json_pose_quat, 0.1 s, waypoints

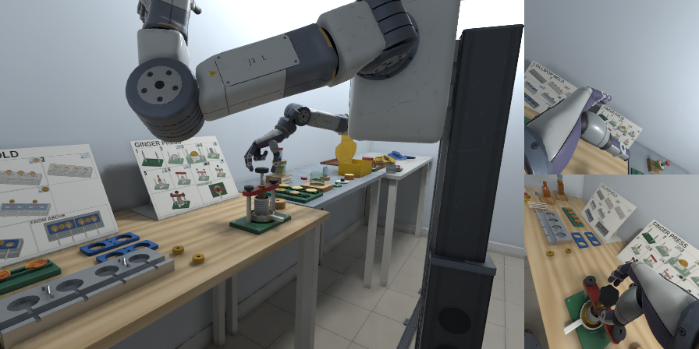R 438 -135 192, -6 27 -96, 90 42 7, 56, tips 15 11 124, 23 82 125, 6 82 125, -10 40 66, -22 39 59. L 552 137 605, 24 -91 -34, -95 -29 9, 96, tips 15 12 123, 21 -106 124, 4 -106 125, -13 -107 122, -28 -104 102. Base. Camera 2 779 368, 42 -89 -19, -90 -43 1
{"right": {"position": [0.438, -0.135, 0.192], "rotation": [0.097, -0.528, -0.838, -0.101], "gripper": 0.056, "thumb": [0.015, 0.011, 0.124], "index": [0.023, 0.082, 0.125], "middle": [0.006, 0.082, 0.125], "ring": [-0.010, 0.040, 0.066], "little": [-0.022, 0.039, 0.059]}, "left": {"position": [0.552, 0.137, 0.605], "rotation": [0.372, 0.673, -0.465, 0.438], "gripper": 0.096, "thumb": [0.015, 0.012, 0.123], "index": [0.021, -0.106, 0.124], "middle": [0.004, -0.106, 0.125], "ring": [-0.013, -0.107, 0.122], "little": [-0.028, -0.104, 0.102]}, "base": [0.000, 0.000, 0.000]}

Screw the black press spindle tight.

{"right": {"position": [0.439, -0.132, 0.192], "rotation": [0.014, -0.481, -0.877, -0.010], "gripper": 0.057, "index": [0.024, 0.082, 0.125], "middle": [0.006, 0.083, 0.125], "little": [-0.021, 0.039, 0.059]}}
